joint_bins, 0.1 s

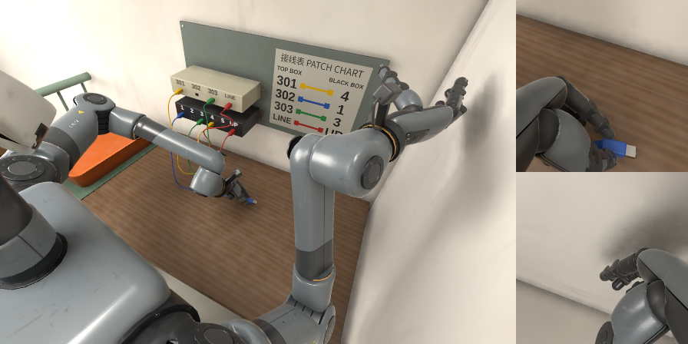R joints 39 17 0 132 -17 -78 124, 565 -267 581, 89 37 26, 40 -91 -12, 96, tips 17 -13 122, 29 106 123, 6 107 125, -18 107 121. L joints 72 60 -86 113 -141 62 -30, 546 73 63, 30 -55 -78, -66 -71 24, 2, tips 15 -32 124, 24 -58 126, 6 -45 63, -14 -43 56. Torso joints 600. Base. Camera 81 -277 733, 61 40 -68, 58 -81 5

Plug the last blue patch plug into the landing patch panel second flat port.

128 128 128 128 128 128 128 255 128 128 128 128 128 128 128 128 128 128 128 128 131 134 132 140 133 140 135 1 128 126 127 128 129 127 128 128 128 128 128 128 128 128 128 128
